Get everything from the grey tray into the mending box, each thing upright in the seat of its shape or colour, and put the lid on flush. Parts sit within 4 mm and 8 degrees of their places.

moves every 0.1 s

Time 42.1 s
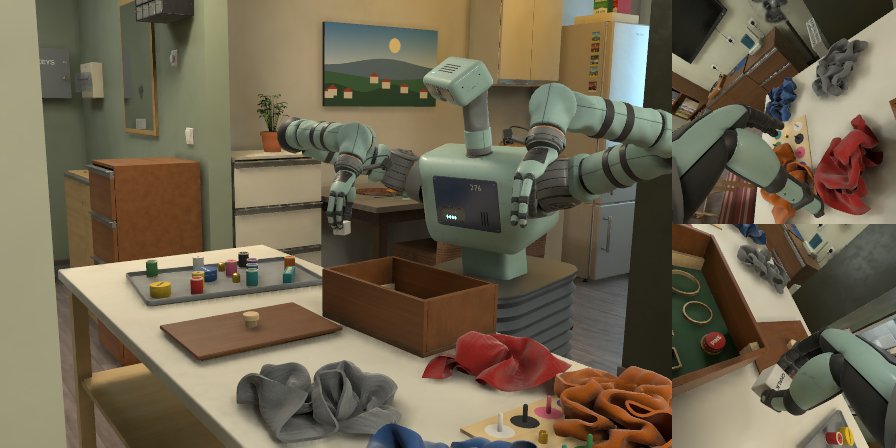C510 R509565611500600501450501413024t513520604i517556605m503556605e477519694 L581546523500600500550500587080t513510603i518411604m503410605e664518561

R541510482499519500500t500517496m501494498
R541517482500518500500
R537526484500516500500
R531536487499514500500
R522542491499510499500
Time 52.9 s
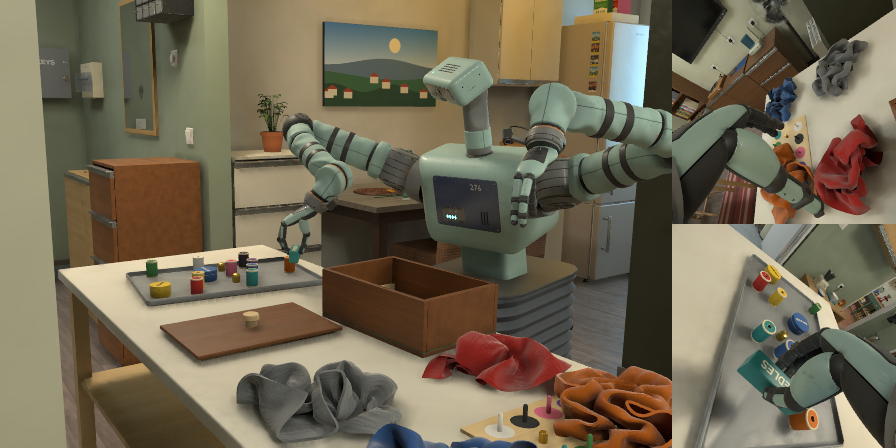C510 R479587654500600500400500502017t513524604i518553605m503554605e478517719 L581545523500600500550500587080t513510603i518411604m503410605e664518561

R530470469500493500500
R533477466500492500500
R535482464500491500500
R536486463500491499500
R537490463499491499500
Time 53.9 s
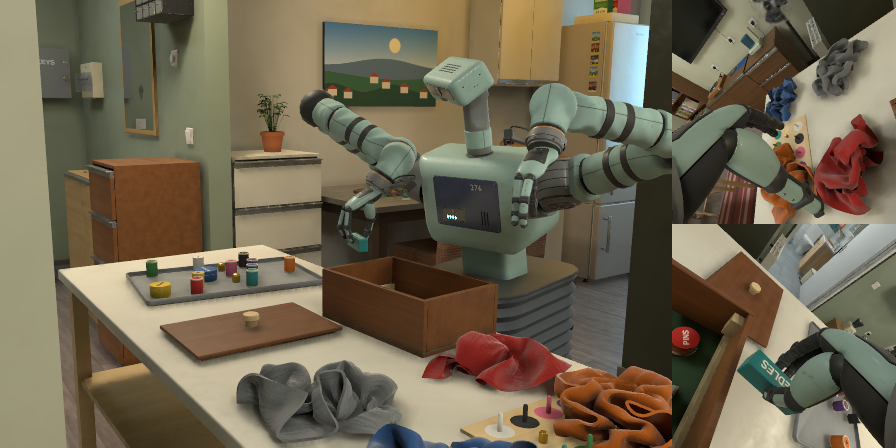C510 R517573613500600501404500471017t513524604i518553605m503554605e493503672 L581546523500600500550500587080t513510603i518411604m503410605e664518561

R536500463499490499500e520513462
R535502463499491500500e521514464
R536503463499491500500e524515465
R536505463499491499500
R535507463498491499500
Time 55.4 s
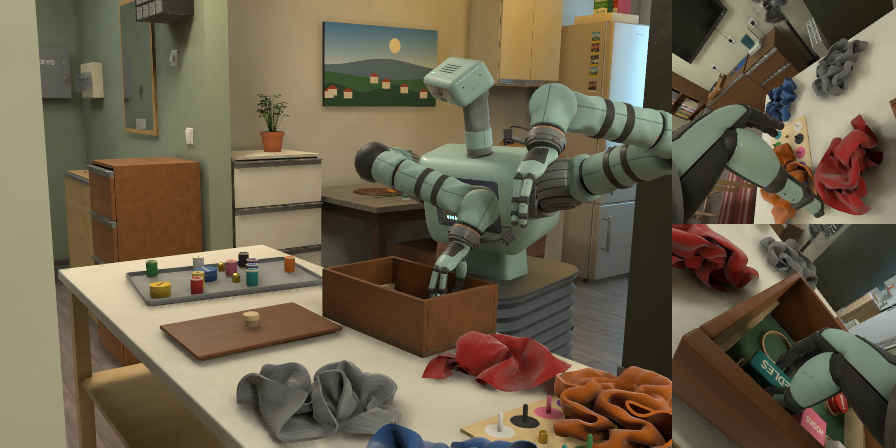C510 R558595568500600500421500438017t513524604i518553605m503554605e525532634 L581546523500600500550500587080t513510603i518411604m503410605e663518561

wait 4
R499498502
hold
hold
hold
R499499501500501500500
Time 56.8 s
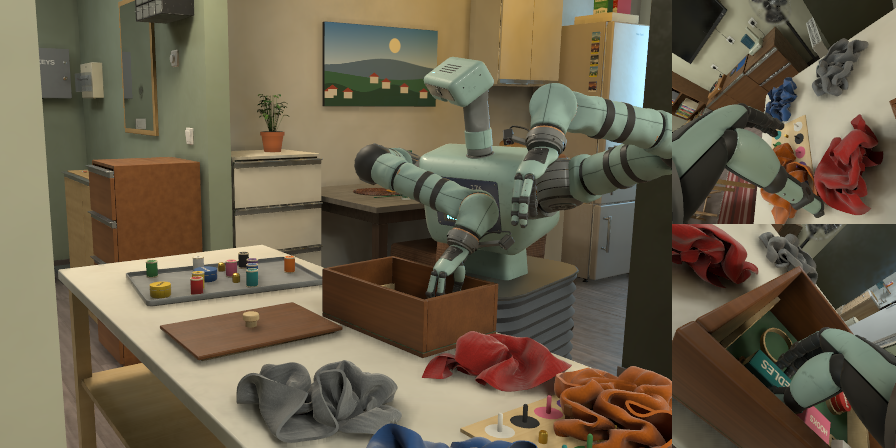C510 R557598569500600500420500439017t513524604i518553605m503554605e525534634 L581546523500600500550500587080t513510603i518411604m503410605e664518561

R500507501
R500509501
R500508502
R500505502
hold
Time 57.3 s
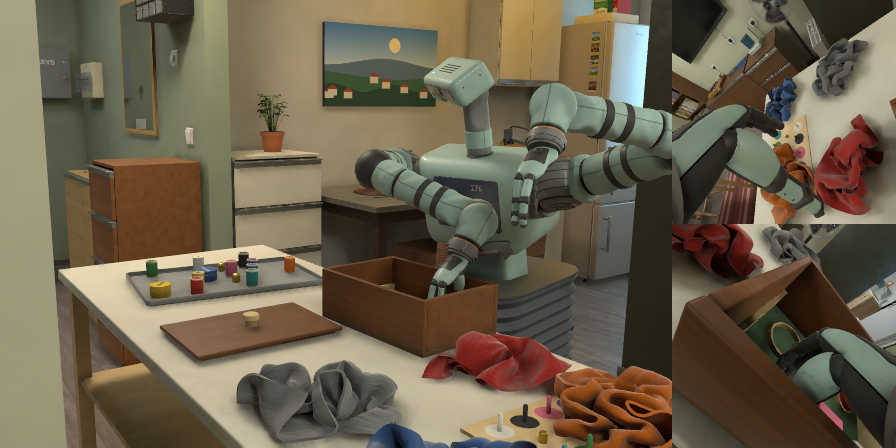C510 R557602568500600500420500439017t513524604i518553605m503554605e525537634 L581546523500600500550500587080t513510603i518411604m503410605e664518561

R500499501
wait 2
Rt501512496i499492497m501496498
Rt500504499i499497499m500499499
Rt500499500i500501500m500501500
Rt500499500i500502500
Rt500499500i501502500m500502500
Rt500498500i500502500m500503500
Rt500495500i500506500m500506500
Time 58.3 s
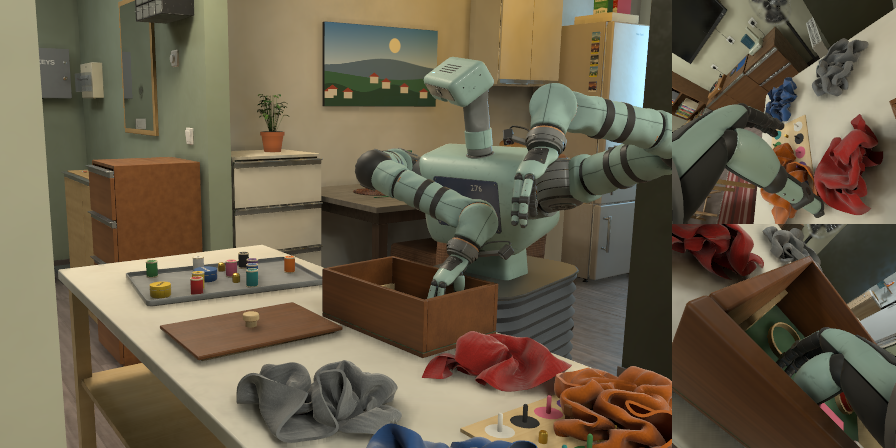C510 R557602568500600500421500439022t512521605i518556605m503556605e525537634 L581546523500600500550500587080t513510603i518411604m503410605e664518561

hold
Rt500497500
Rt500499500
R500498502
R500494502
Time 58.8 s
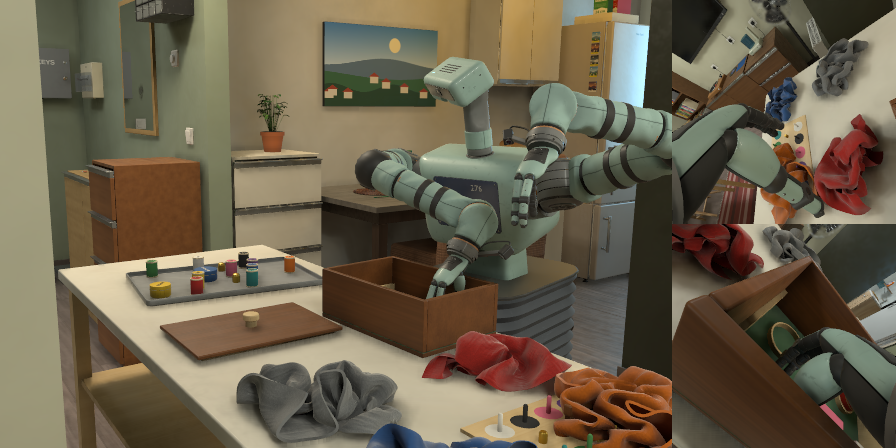C510 R557602568500600500421500439031t512517605i518561605m503561605e525537634 L581546523500600500550500587080t513510603i518411604m503410605e664518561

R500489502
R500485501
R500483501
R500488502
hold
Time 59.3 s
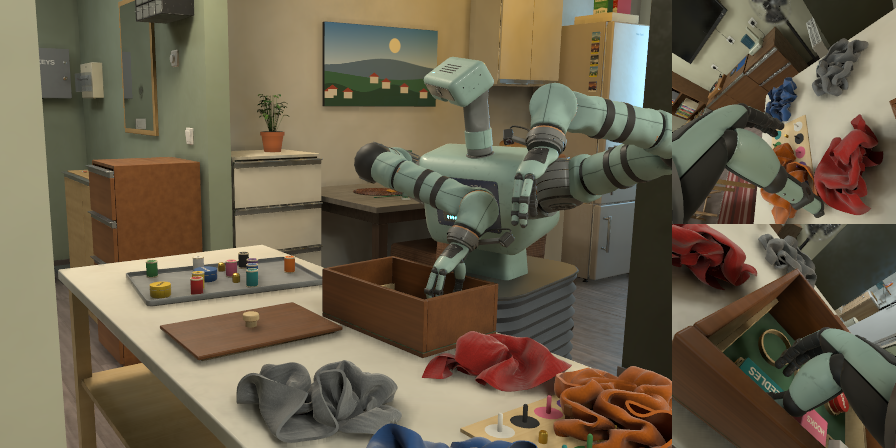C510 R557596569500600500421500439032t512517605i518561605m503561605e525533634 L581546523500600500550500587080t513510603i518411604m503410605e664518561

hold
hold
R498490502
R493480504
R481474508
R468471512t500498500i499503500m500503500
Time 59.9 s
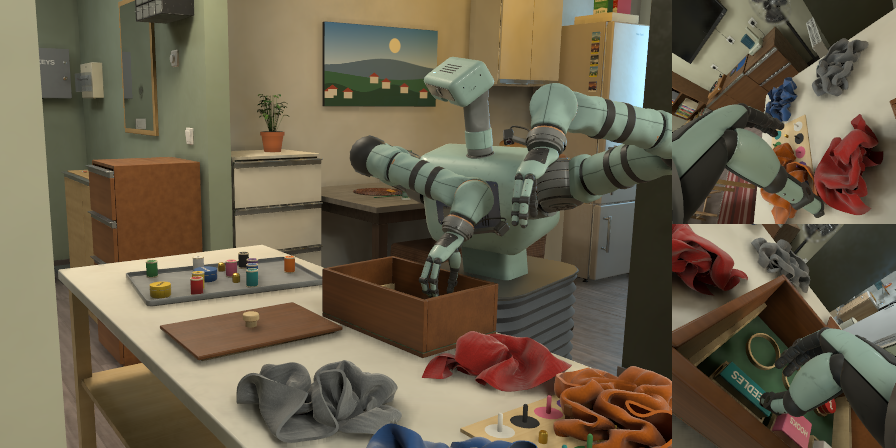C510 R553589570500600500421500439032t512517605i518561605m503561605e521528637 L581546523500600500550500587080t513510603i518411604m503410605e663518561

R458475516t500492500i499508500m500508500
R453480518500501500500t500487500i500513500m500513500
R450485519t500488500i500512500m500512500
R449488519
R448491519
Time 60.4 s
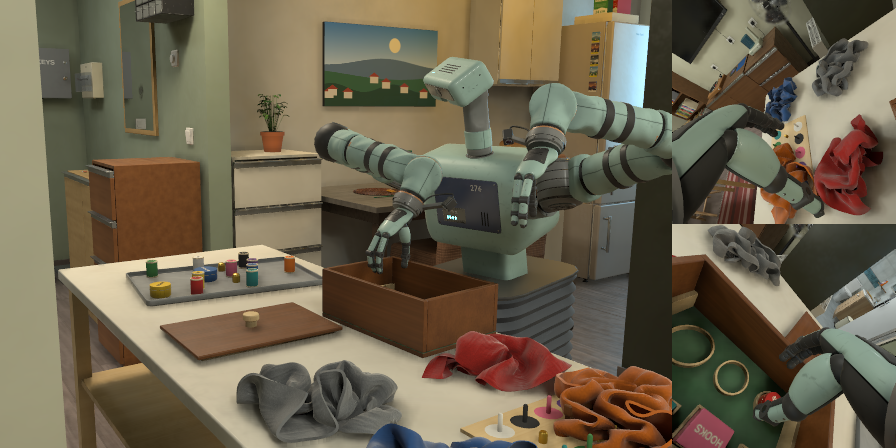C510 R528580579500600499420500440058t512504605i518575605m503575605e500522651 L581546523500600500550500587080t513510603i518411604m503410605e664518561

R448492520e466508531
R448494520500501500500
R448495519
R449496519501501501500
R449497519
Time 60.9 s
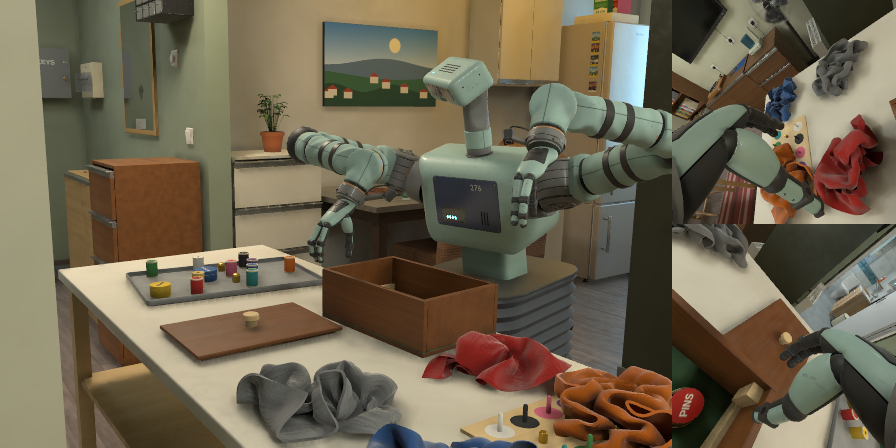C510 R499577590500600500420500441061t512503605i518576605m503576605e483525670 L581546523500600500550500587080t513510603i518411604m503410605e664518561

R448497519500501500500
R448497520
R449499520
R449499520
R448500519500501501500
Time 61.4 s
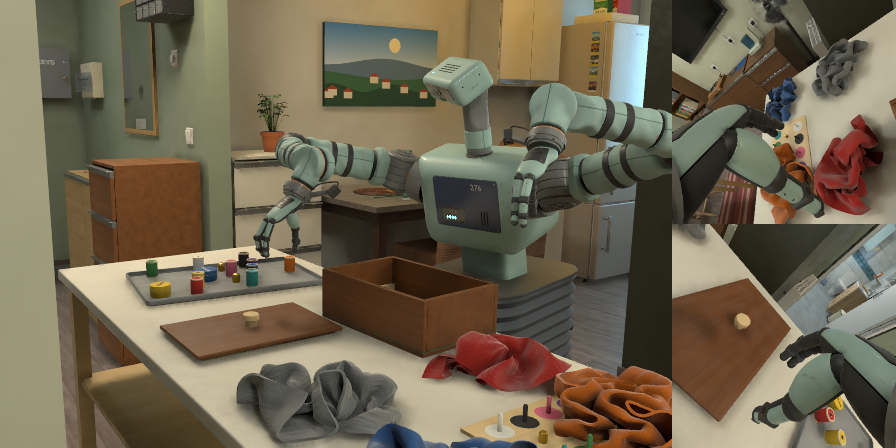C510 R470577600501600500419501441061t512503605i518576605m503576605e475530688 L581546523500600500550500587080t513510603i518411604m503410605e664518561

R448500519
R449501519
R449501519
R449503519500501500500
R449504519
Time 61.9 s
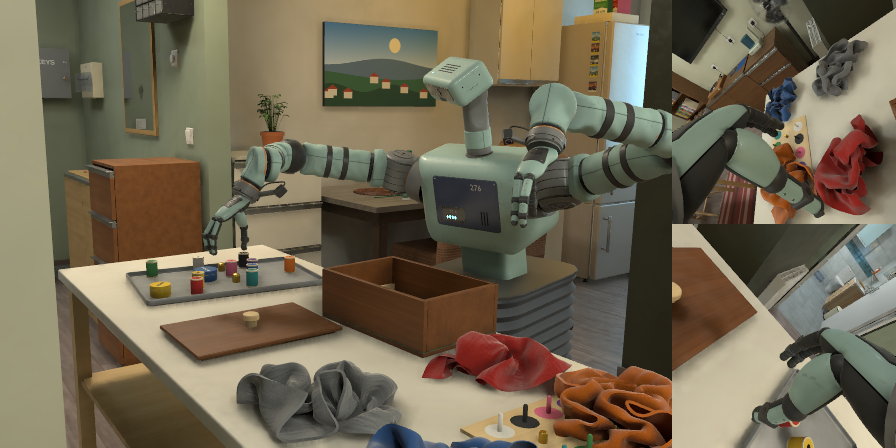C510 R441578610501600500418501442061t512503605i518576605m503576605e473535698 L581546523500600500550500587080t513510603i518411604m503410605e664518561

R450505519499501501500
R450507519499501501500
R450510519
R452513518
R457519516
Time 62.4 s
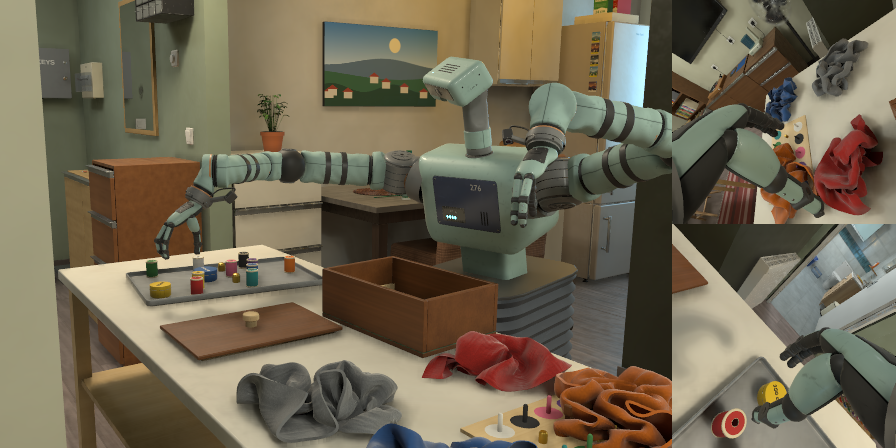C510 R413584621501600500418501443061t512503605i518576605m503576605e472541697 L581545523500600500550500587080t513510603i518411604m503410605e664518561

R464523513500501501500
R477523509
R490519504
R498510501
hold
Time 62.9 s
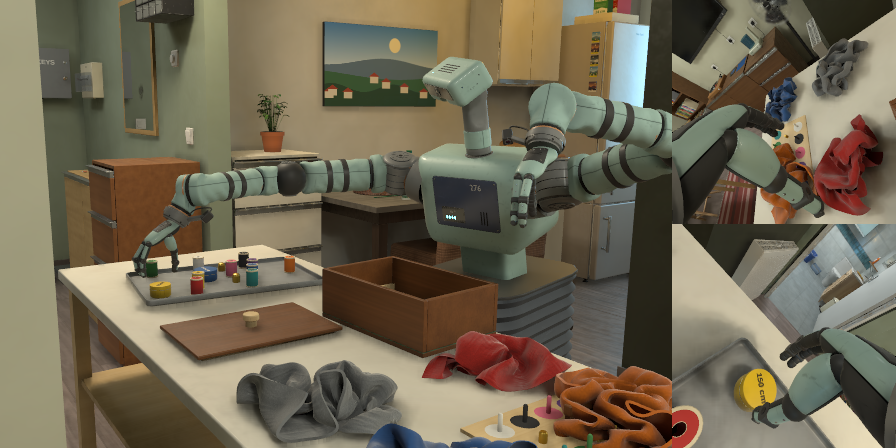C510 R401595625501600500418501443061t512503605i518576605m503576605e473548691 L581546523500600500550500587080t513510603i518411604m503410605e664518561

hold
hold
hold
hold
R503498501
R504498501
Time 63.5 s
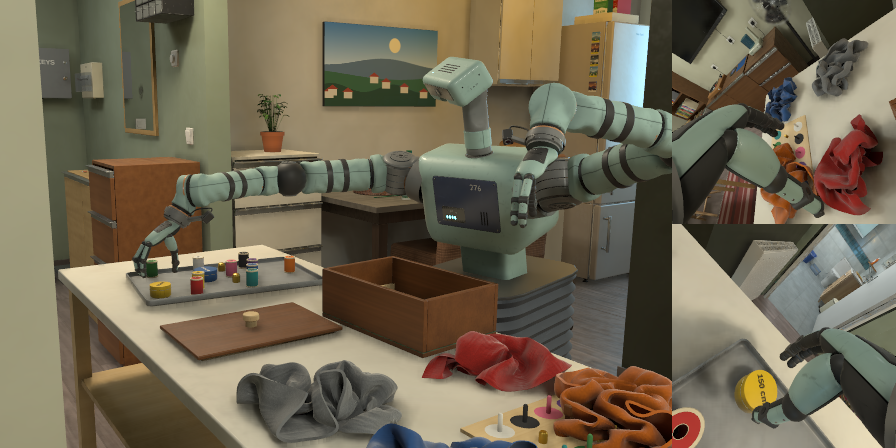C510 R402595625500600500418500443061t512503605i518576605m503576605e473548691 L581546523500600500550500587080t513510603i518411604m503410605e664518561

hold
hold
R501502501
R500506502
R500510502
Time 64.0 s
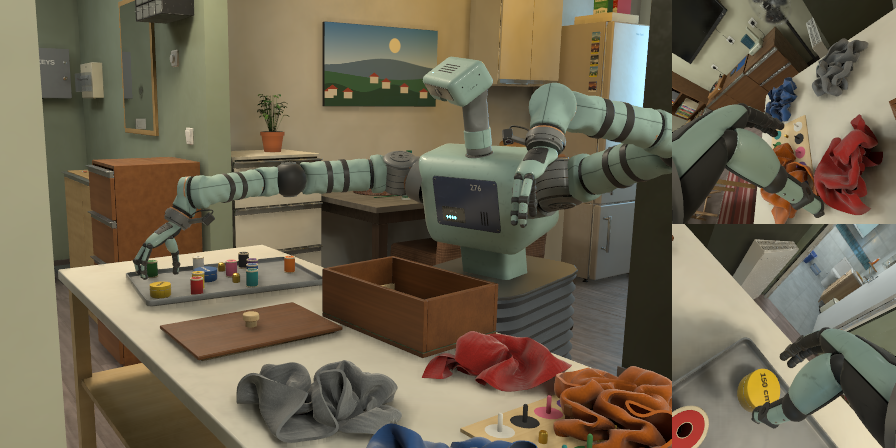C510 R402596625500600500417500444061t512503605i518576605m503576605e473549691 L581546523500600500550500587080t513510603i518411604m503410605e664518561

R501512502
R502512501e502504496
R502510501t500502500i500497500m500497500
R501507501t500505500i500495500m500495500
R502505501499500500500m500495500
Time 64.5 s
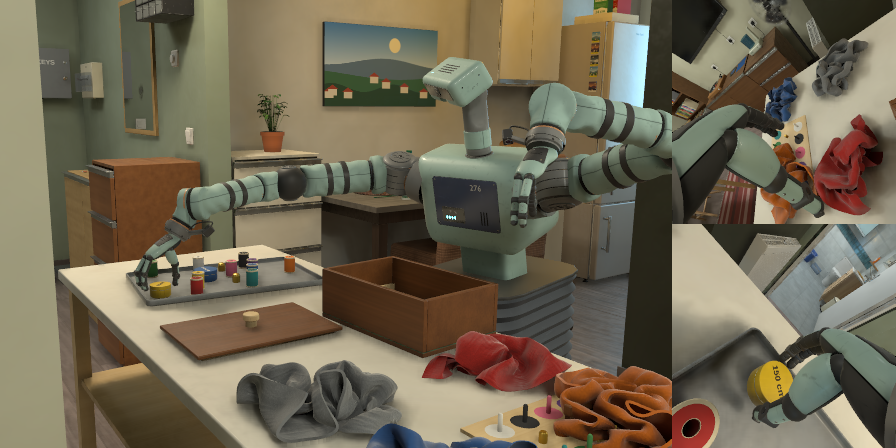C510 R402603625500600500418500443056t512505605i518574605m503574605e473551690 L581546523500600500550500587080t513510603i518411604m503410605e664518561

Rt500504500i500495500m500495500
Rt500504500i500495500m500495500
Rt500504500i500495500m500495500
Rt500504500i500495500m500495500
Rt500504500i500495500m500495500
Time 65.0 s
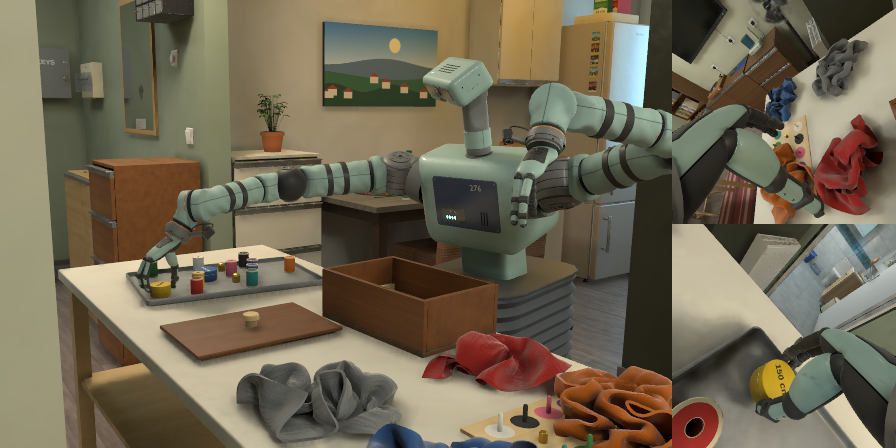C510 R402604625500600500417500443044t512510605i518567605m503567605e473552691 L581546523500600500550500587080t513510603i518411604m503410605e664518561

Rt500502500i500499500m500499500
R501497501t501509499i500496499m500499499
R502489501t501516498i500492499m500497499
R503479501t501517498i500490499m500495499
R506466499500499500500t501517497i500488498m500493499
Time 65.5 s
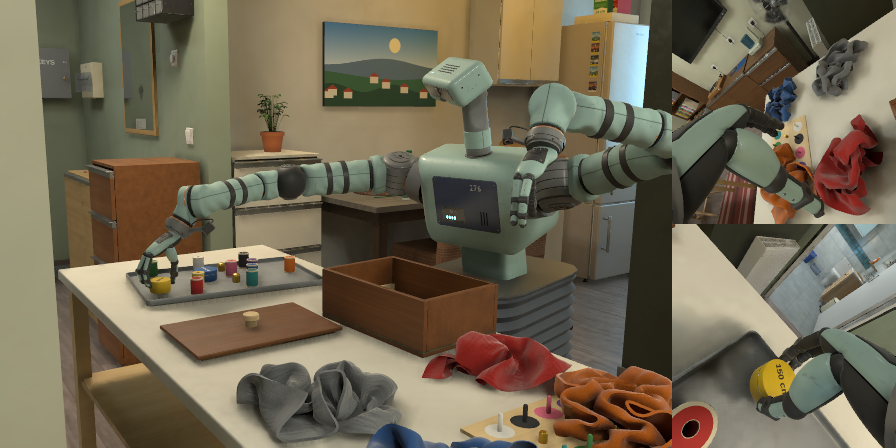C510 R402600625500600500417500444042t513512604i518566605m503566605e473550691 L581546523500600500550500587080t513510603i518411604m503410605e664518561

R511455497500498500500m500492499
R519452495500497500500i499488498
R526454492500495500500t501517497
R534460488500493500500
R541466485500491500500e500483505
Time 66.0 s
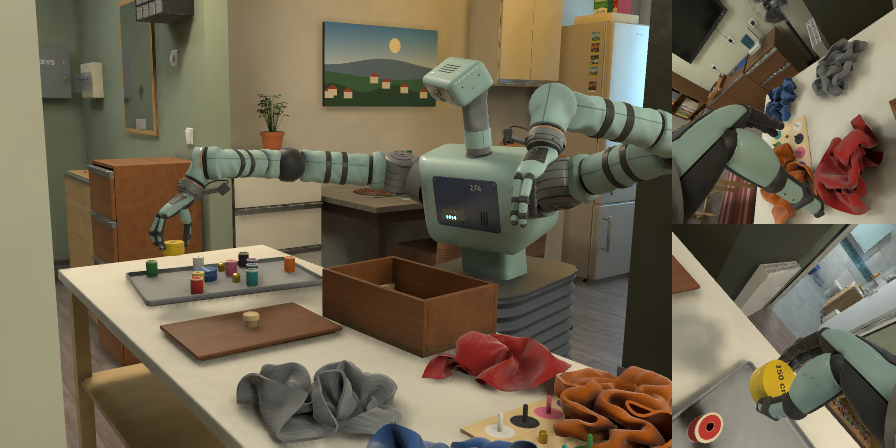C510 R413577620499600499422499437041t513511604i518565605m503565605e472539698 L581545523500600500550500587080t513510603i518411604m503410605e664518561

R545475482500490499500e502485504
R548482481500490499500
R550489481501489499500
R551493480500489499500
R552497480500489499500
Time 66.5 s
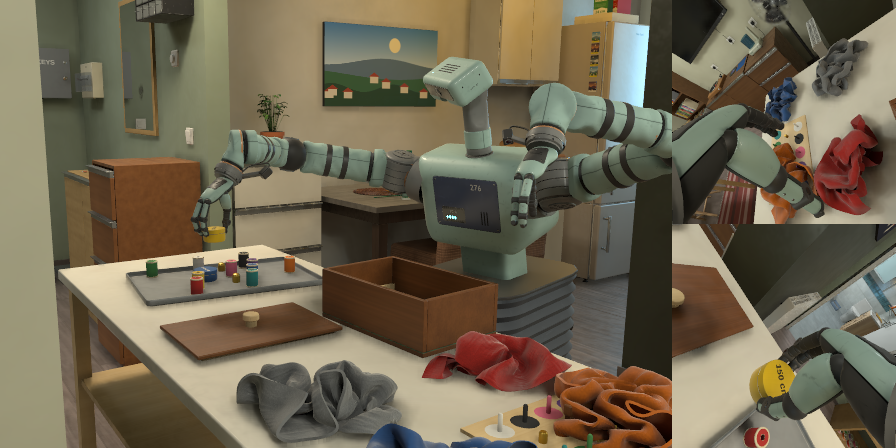C510 R439568609499600500436499423041t513511604i518565605m503565605e473533699 L581546523500600500550500587080t513510603i518411604m503410605e664518561

R552498480500489499500
R552498480500489499500
R552499480500489499500
R551499480500489499500
R551498480500489499500
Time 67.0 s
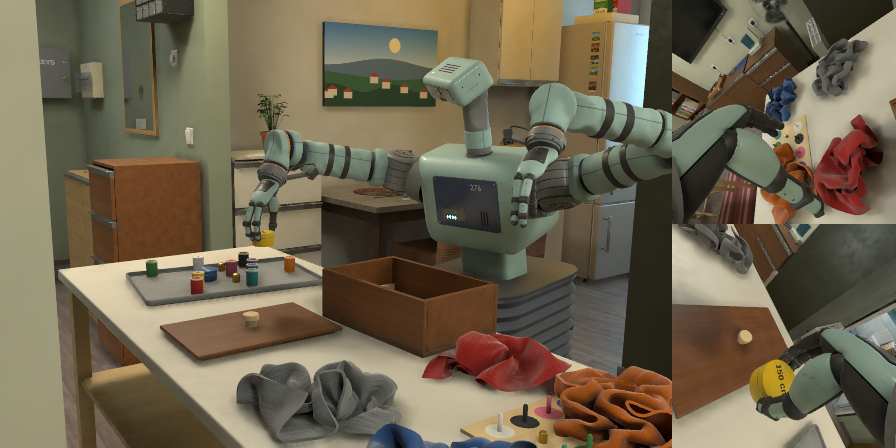C510 R467568597500600500453500412041t513511604i518565605m503565605e474532692 L581546523500600500550500587080t513510603i518411604m503410605e664518561

R551498481500489500500
R550499481500489500500e507498476
R550499480500489499500e509497474
R550499481500489499500
R551498481499489500500t500518497m501494498
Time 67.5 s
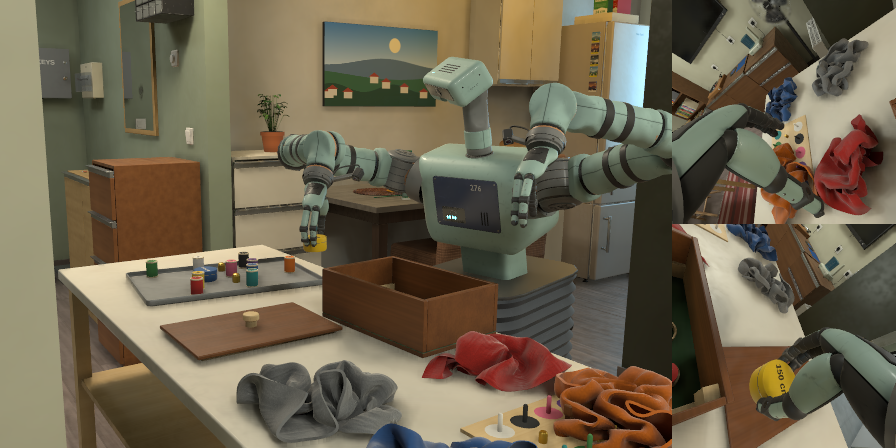C510 R495568585500600501472500404041t513511604i518565605m503565605e478530679 L581546523500600500550500587080t513510603i518411604m503410605e664518561

R551498481499489500500
R550498481500490499500
R550499481500490499500
R548504481499489500500
R545512483499490500500
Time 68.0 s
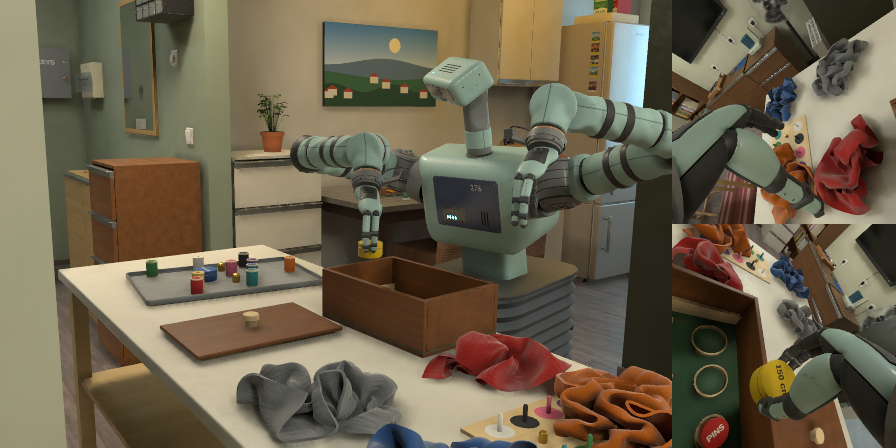C510 R523569573500600501492501400041t512511604i518565605m503565605e488531661 L581546523500600500550500587080t513510603i518411604m503410605e664518561

R530528490499493500500
R514543496
R504549500499499499500
R501546502
R500535502
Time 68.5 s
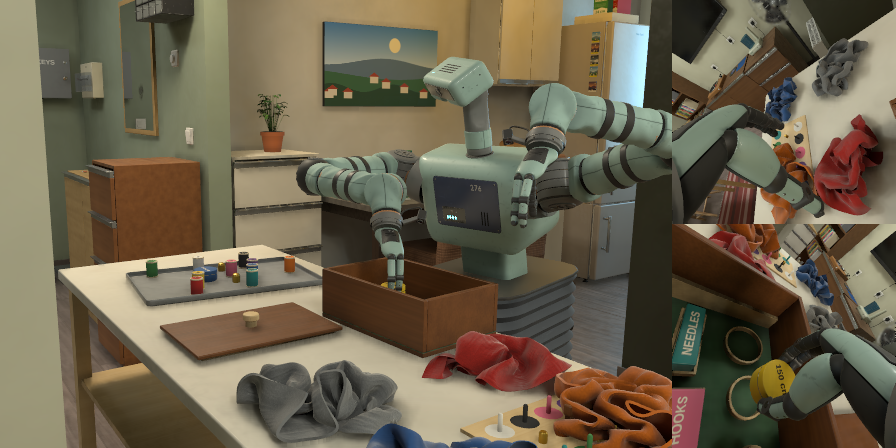C510 R531592570500600500499500400041t512511604i518565605m503565605e491545656 L581546523500600500550500587080t513510603i518411604m503410605e664518561

R500523502
R501511502
hold
hold
R499498501
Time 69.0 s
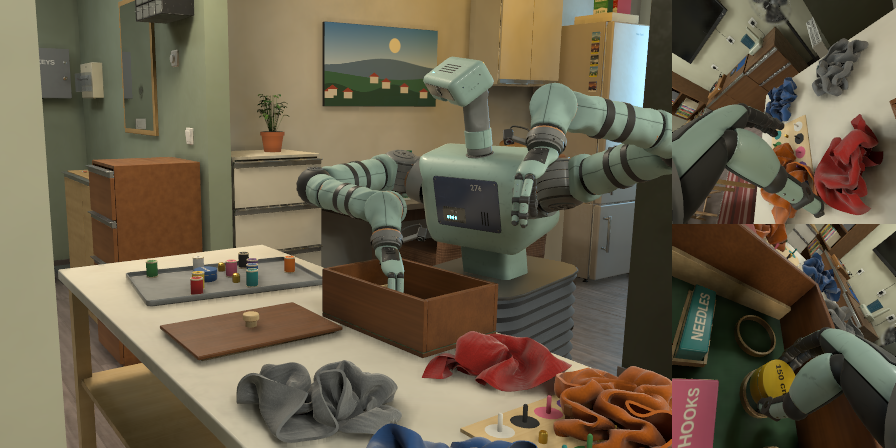C510 R532598570500600500499500400041t512511604i518565605m503565605e491549656 L581546523500600500550500587080t513510603i518411604m503410605e664518561

hold
R498499502
R497500503
R498501503501500500500
R500502502
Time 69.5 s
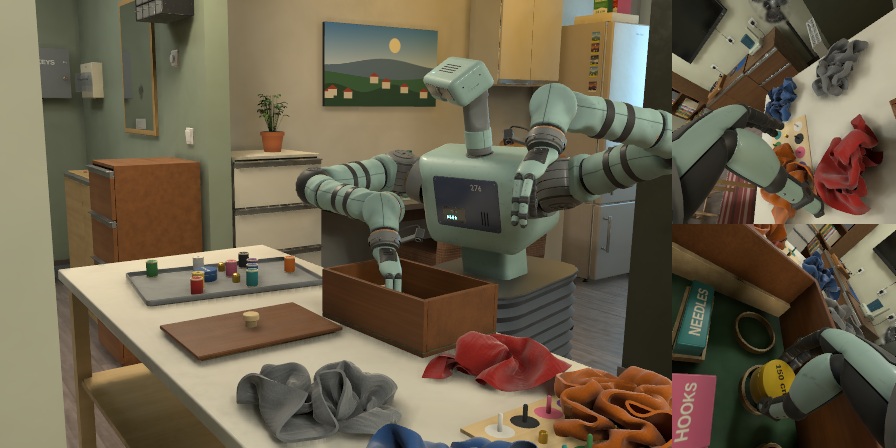C510 R531599570500600500499500400041t512511604i518565605m503565605e490549656 L581546523500600500550500587080t513510603i518411604m503410605e664518561

R500503502
R500505502
R500505501
R500504501
hold
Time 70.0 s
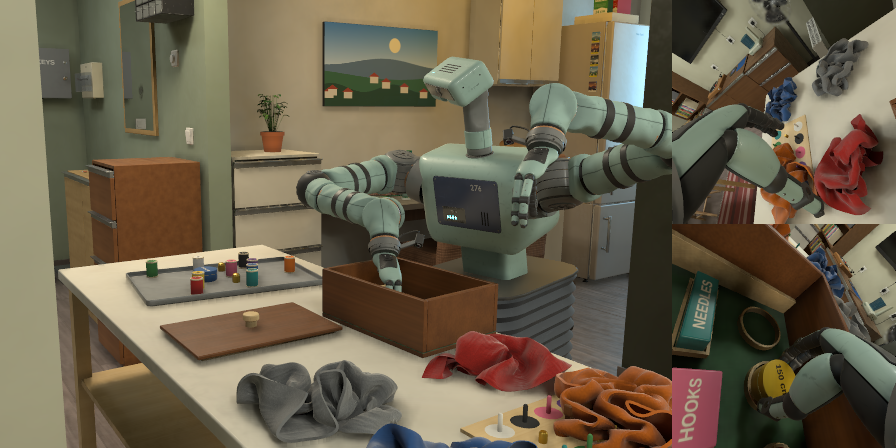C510 R531602570500600501499501400041t512511604i518565605m503565605e491551656 L581546523500600500550500587080t513510603i518411604m503410605e664518561

R500499502
hold
hold
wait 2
R499498502
hold
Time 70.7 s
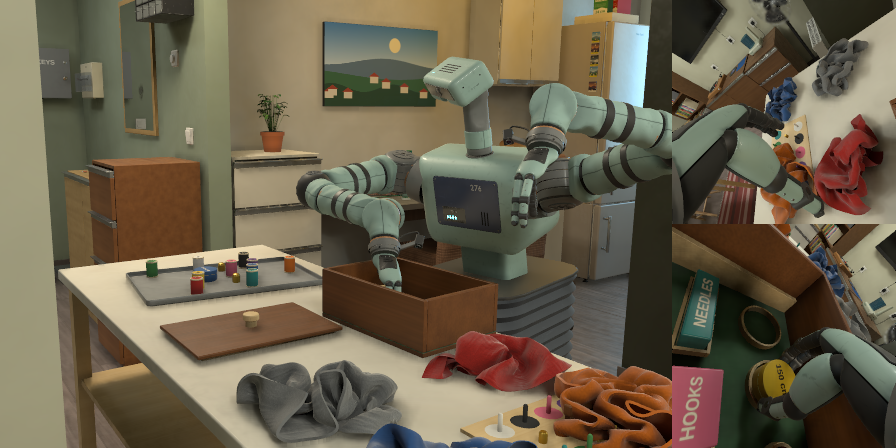C510 R530602570500600501499501400041t512511604i518565605m503565605e490551656 L581546523500600500550500587080t513510603i518411604m503410605e664518561

R499498502t502517497
hold
hold
Rt501513498i499491499m500495499
Rt500504500i500497500m500498500
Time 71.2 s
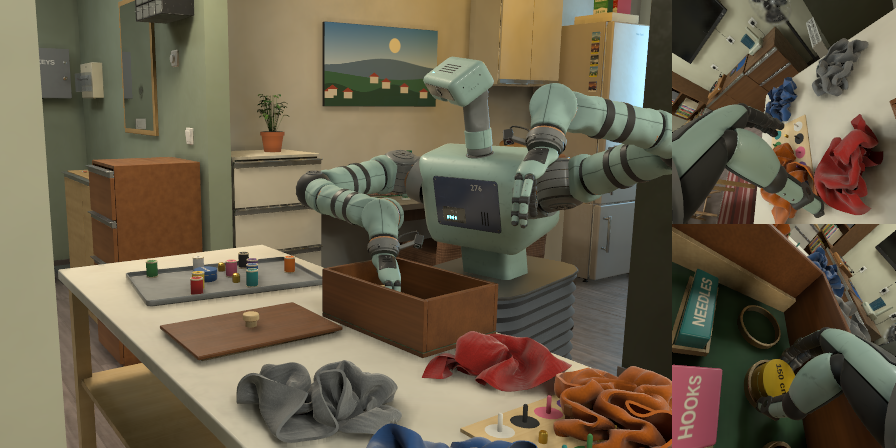C510 R530602570500600501499501400041t513512604i518565605m503566605e490551657 L581546523500600500550500587080t513510603i518411604m503410605e664518561

Rt499499500i500501500m500501500
Rt499499500i500501500m500501500
Rt500498500i500501500m500502500
Rt500498500i500502500m500502500
Rt500495500i500506500m500505500
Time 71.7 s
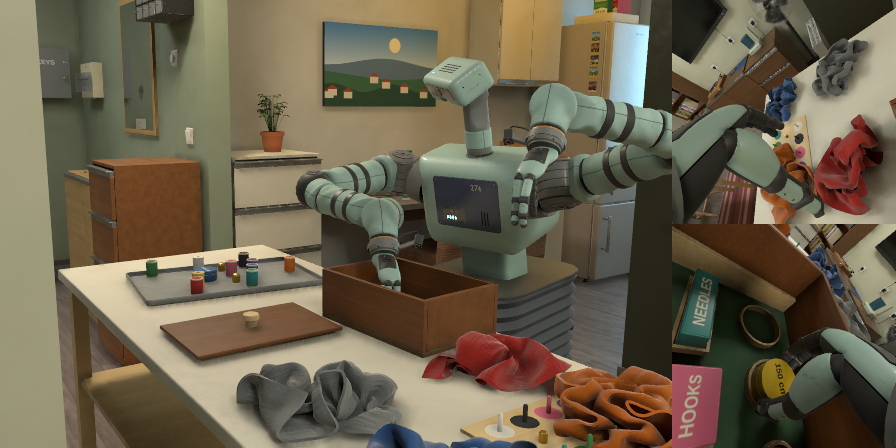C510 R530602571500600501499501400046t513509604i518568606m503568605e490551657 L581546523500600500550500587080t513510603i518411604m503410605e664518561

Rt500495500i500508500m500506500
Ri500505500
Ri500501500
hold
hold
R500490502
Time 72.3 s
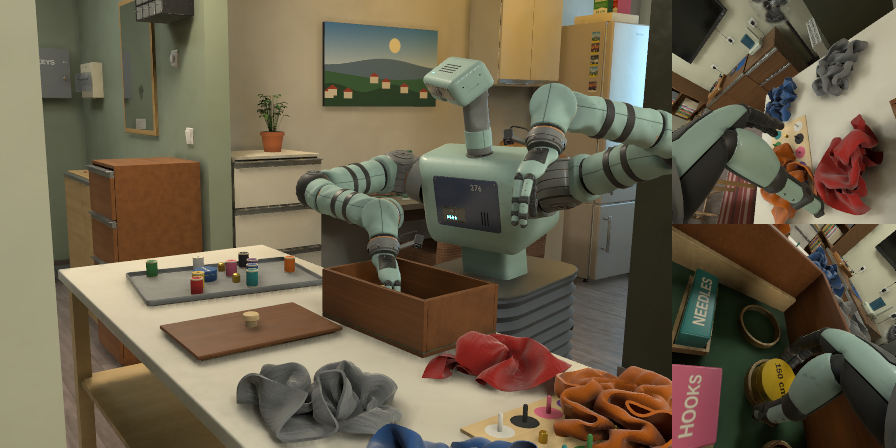C510 R530602571500600501499501400057t513504605i518574606m503574605e490551657 L581546523500600500550500587080t513510603i518411604m503410605e664518561

R500480502
R500467502
R499457503
R491454509500501500500
R482458517500502500500t500497500i500503500m500503500
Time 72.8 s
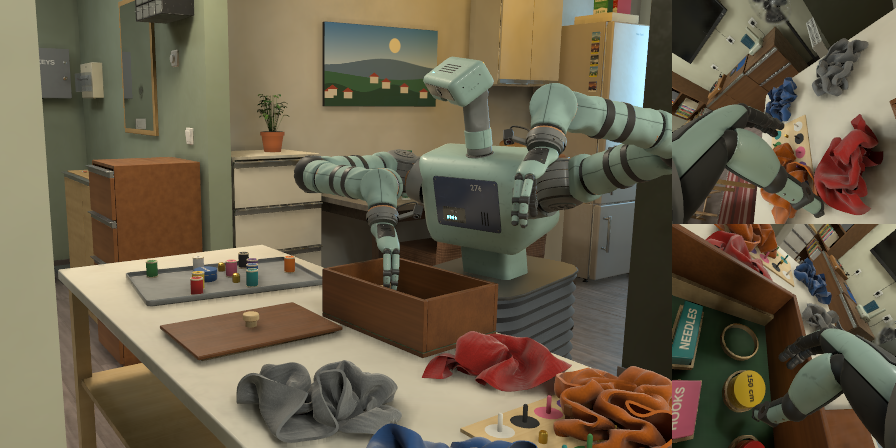C510 R528584572500600500498500400057t513504605i518574606m503574605e488540659 L581546522500600500550500587080t513510603i518411604m503410605e664518561

R471469525500503500500t500493500i500507500m500507500
R463481531500504500500
R459489534500505500500
R459494535501505500500
R459498535501505500500e484496541
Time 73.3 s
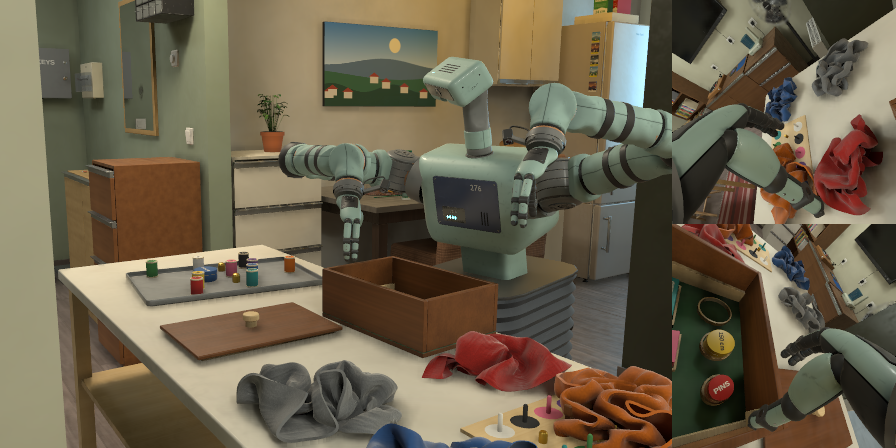C510 R509575588500600500490500400071t513497604i518581606m503581605e478535678 L581546523500600500550500587080t513510603i518411604m503410605e664518561

R459499535500505500500e486499543
R458499535500505500500e489501542
R458499535501505500500
R458500536501505500500
R459500535501505500500
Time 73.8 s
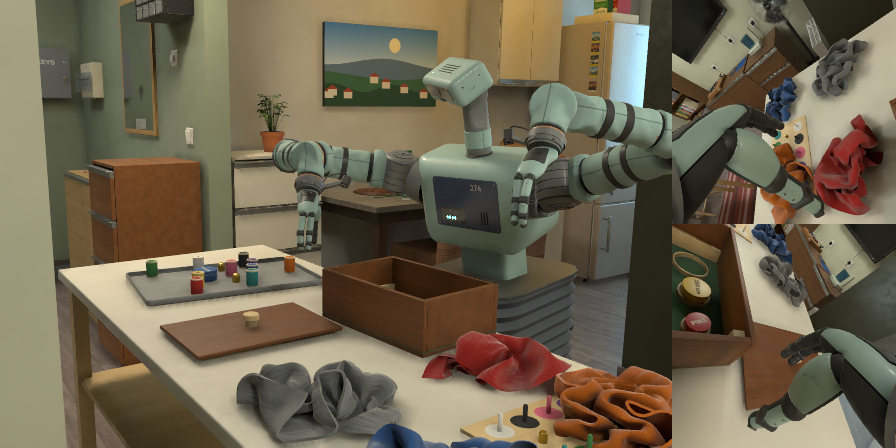C510 R486575607500600500481500402071t513497604i518581606m503581605e472534703 L581546523500600500550500587080t513510603i518411604m503410605e664518561

R459499534501505500500
R459499534500505500500
R459499535500504501500
R460499535501504501500
R460499534501505500500
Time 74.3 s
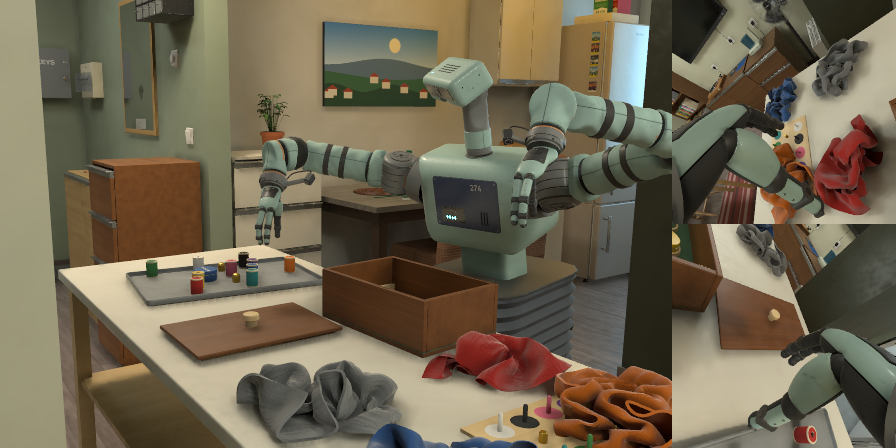C510 R464575626500600500473500404071t513497604i518581606m503581605e474534723 L581546523500600500550500587080t513510603i518411604m503410605e664518561

R460500534500505500500
R460502534500505500500
R460503534500505500500
R460505533500505500500
R461508533501505501500
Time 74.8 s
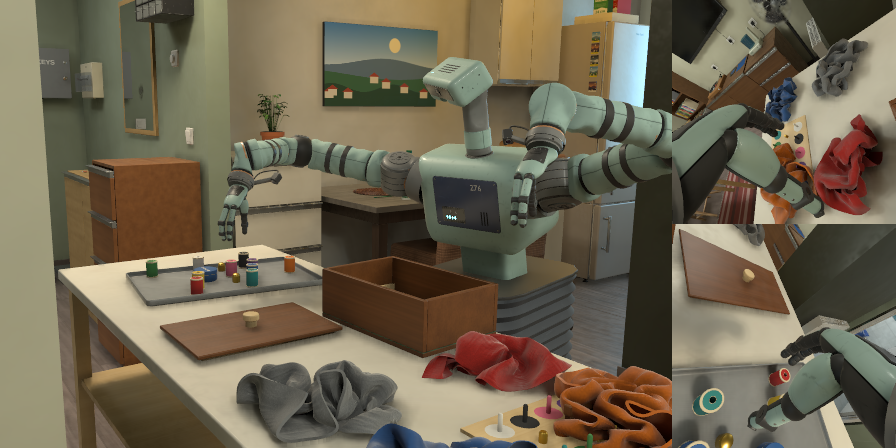C510 R441577645501600499464500407071t513497604i518581606m503581605e478533735 L581545523500600500550500587080t513510603i518411604m503410605e664518561

R461513532500504501500
R463517531500504501500
R469524527500504501500e499508502
R477529521500503500500e497509497
R487526512501502500500
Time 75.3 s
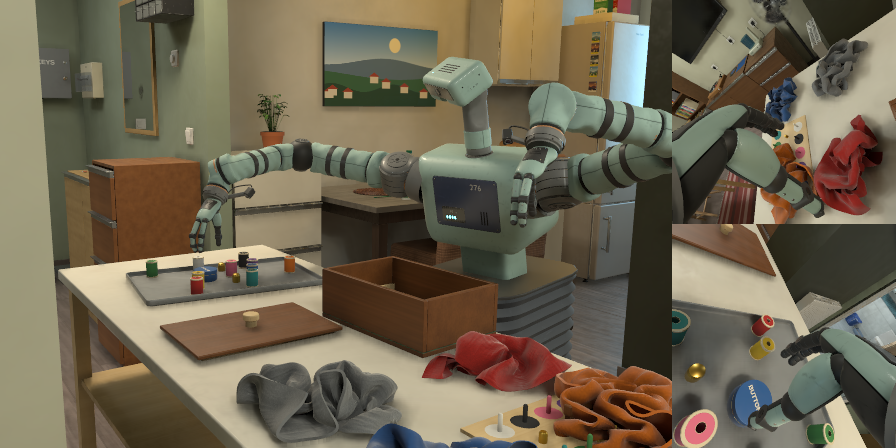C510 R423589660501600499458500409071t513497604i518581606m503581605e479537737 L581545523500600500550500587080t513510603i518411604m503410605e664518561

R495519505
R499510502
hold
hold
hold
hold
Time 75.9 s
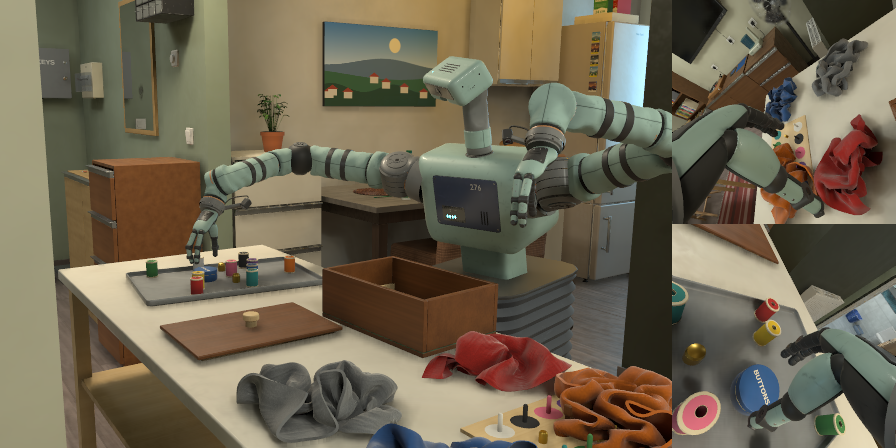C510 R421595662500600500457500410071t513497604i518581606m503581605e478539737 L581545523500600500550500587080t513510603i518411604m503410605e664518561

hold
R502499499
hold
hold
hold
R502503501499500501500
